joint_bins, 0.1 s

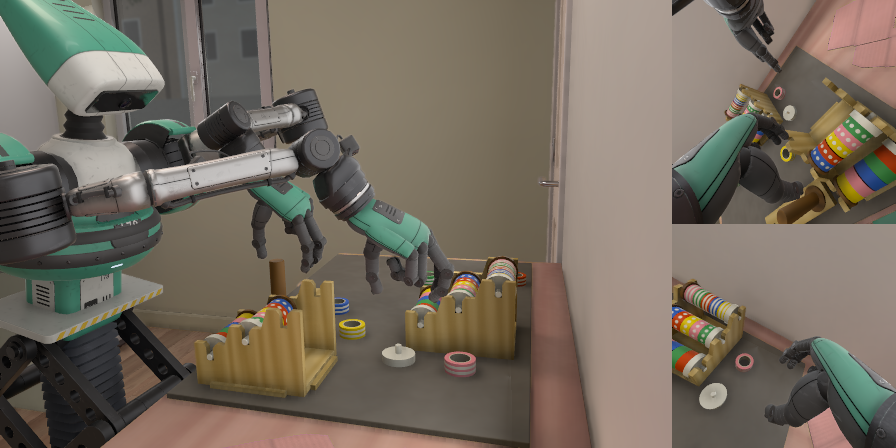R joints 101 30 -85 79 -104 61 -131, 646 -39 1014, -5 25 -97, 99 14 -1, 63, tips 15 8 124, 24 86 125, 6 86 125, -10 40 66, -21 39 60. L joints 118 23 -93 112 80 -99 83, 429 18 1026, -16 23 -96, -99 -4 16, 64, tips 15 -7 124, 24 -86 126, 7 -86 126, -10 -40 65, -22 -39 59. Torso joints 227. Base. Camera 878 -763 1260, -41 89 -20, 91 41 -4

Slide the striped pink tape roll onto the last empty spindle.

121 117 128 112 130 118 122 170 128 128 128 128 128 128 128 128 128 128 128 128 128 128 128 126 152 131 141 125 136 116 172 128 128 128 128 128 128 128 128 128 128 128 128 128 128 128 128 128 128 128
